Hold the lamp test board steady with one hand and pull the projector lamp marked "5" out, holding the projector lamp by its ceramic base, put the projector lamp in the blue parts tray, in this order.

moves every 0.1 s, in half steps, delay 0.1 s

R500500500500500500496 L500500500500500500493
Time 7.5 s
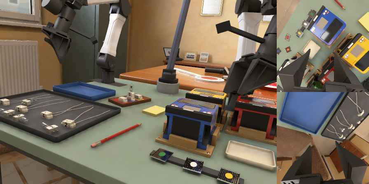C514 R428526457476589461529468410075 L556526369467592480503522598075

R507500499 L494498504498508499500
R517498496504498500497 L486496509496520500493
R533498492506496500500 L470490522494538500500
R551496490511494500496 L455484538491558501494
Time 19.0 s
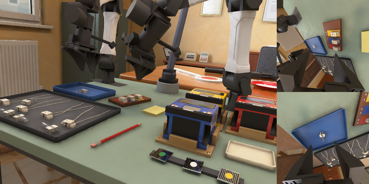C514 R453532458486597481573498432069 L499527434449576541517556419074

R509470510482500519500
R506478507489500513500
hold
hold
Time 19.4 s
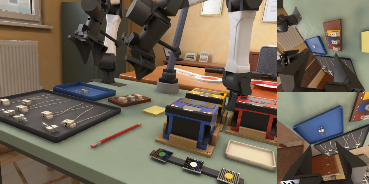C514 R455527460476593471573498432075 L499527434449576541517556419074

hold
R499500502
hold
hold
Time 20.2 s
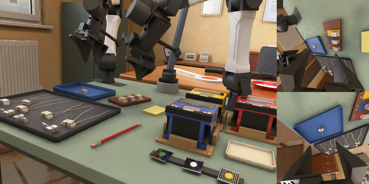C514 R455526460475592470573498432075 L499527434449576541517556419074

done
